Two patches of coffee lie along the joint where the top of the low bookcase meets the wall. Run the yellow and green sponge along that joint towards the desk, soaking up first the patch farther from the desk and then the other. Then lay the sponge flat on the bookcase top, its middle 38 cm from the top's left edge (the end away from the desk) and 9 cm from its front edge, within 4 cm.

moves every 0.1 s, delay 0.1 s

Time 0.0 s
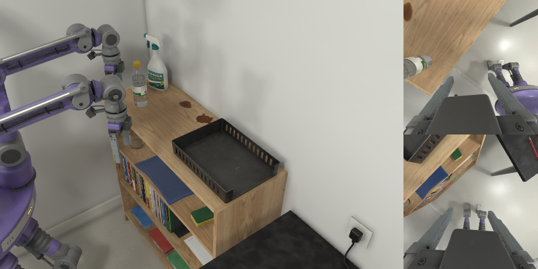C539 R437725510500600500484500401080e342677473 L419723596500600500484500401080e327668548

hold
L502504497500499499500
L505511492500498497500
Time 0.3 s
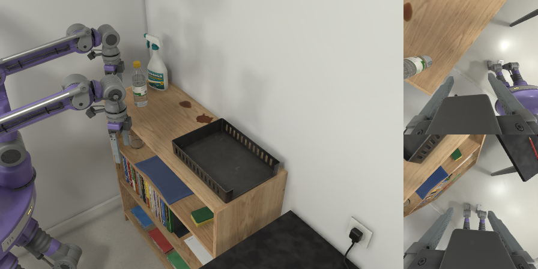C539 R437725510500600500484500401080e342677473 L419723596500600500485500401080e327668548

L508519485500497496500
L510526480500496494500
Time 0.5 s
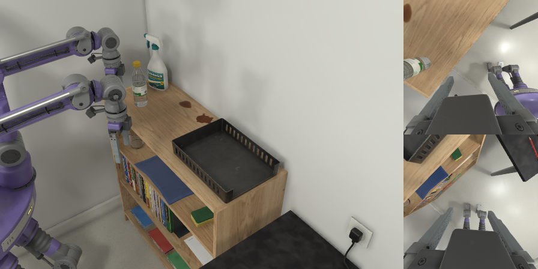C539 R437725510500600500484500401080e342677473 L421726593503600500487500401080e326668548

L512532476500495492500
L513537473500494491500
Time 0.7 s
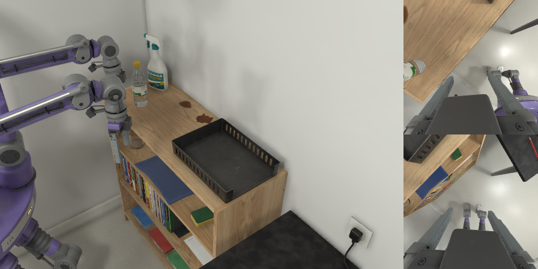C539 R437725510500600500484500401080e342677473 L423732588508600500490501401080e324668547

L514540471500494490500
L514540470500494490500
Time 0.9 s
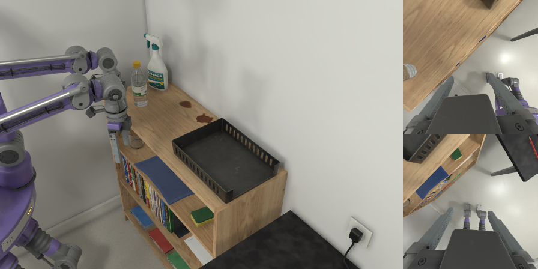C539 R437725510500600500484500401080e342677473 L426741582515599501495502400080e320667546

L515540470500494490500
L515541470499494490500
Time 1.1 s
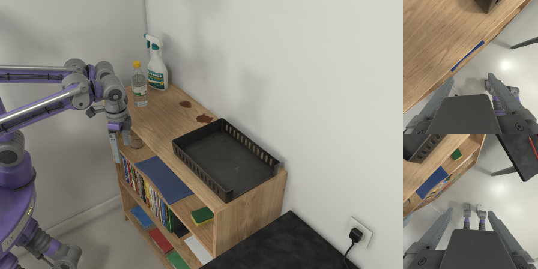C539 R437725510500600500484500401080e342677473 L429750576522597502500502400080e318667546

L516541470499493490500
L518540471500493490500
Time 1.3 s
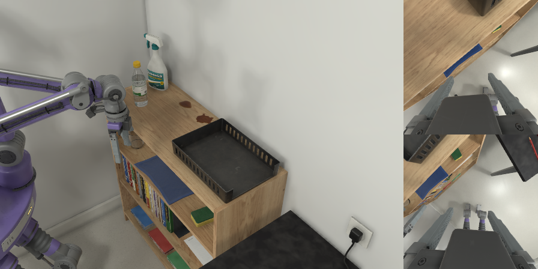C539 R437725510500600500484500401080e342677473 L433759569530595503505502400080e317667547

L519539472500494490500
L521538473500494491500
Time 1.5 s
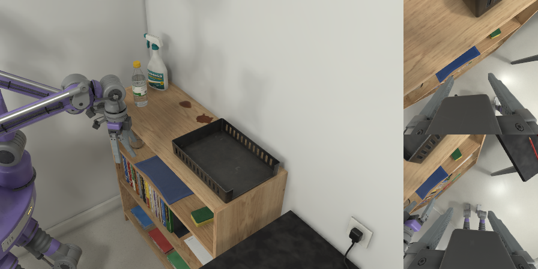C539 R437725510500600500484500401080e342677473 L437768562537593505510502401080e320667549

L524538474500494491500
L527537474501494491500
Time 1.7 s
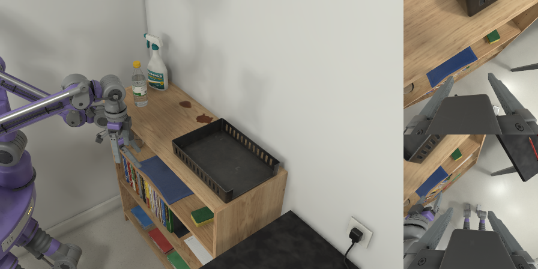C539 R437725510500600500484500401080e342677473 L442777557543590507515501401080e326668550

L529536475501494491500
L530535476501494492500
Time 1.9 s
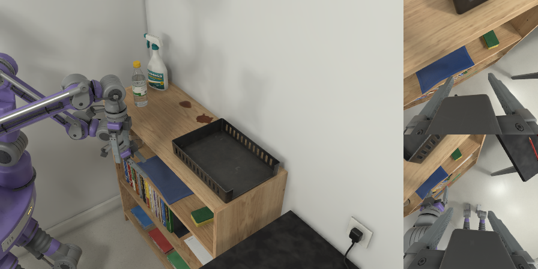C539 R437725510500600500484500401080e342677473 L448785551549587511520501402080e335669550

L532534477501494492500
L534532477501494492500
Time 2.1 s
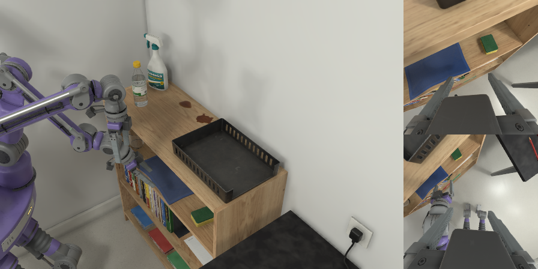C539 R437725510500600500484500401080e342677473 L455793546553583514524500403080e347672548

L535531477502493493500
L536530477502493494500
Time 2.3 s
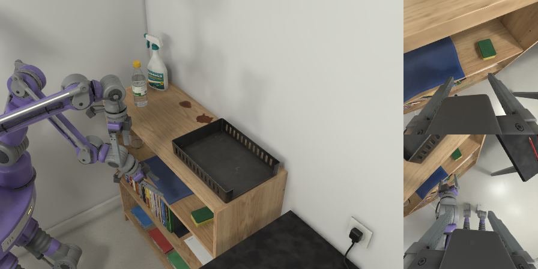C539 R437725510500600500484500401080e342677473 L462800541558580517529500404080e358678545

L536529478502494494500
L536527478502494495500
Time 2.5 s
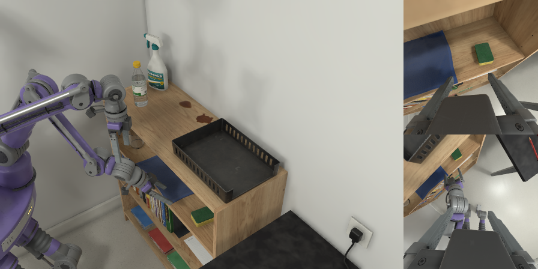C539 R437725510500600500484500401080e342677473 L471807536560577522534500406080e368685541

L533524480502494496500
L528520482501495496500
